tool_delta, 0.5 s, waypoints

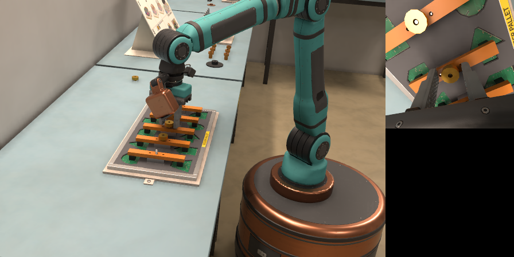R -34 588 1222, 0 100 1, 90 0 -43, 36. Camera 647, 3 44 90, 100 -6 0

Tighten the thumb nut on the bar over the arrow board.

R500500500500500365500
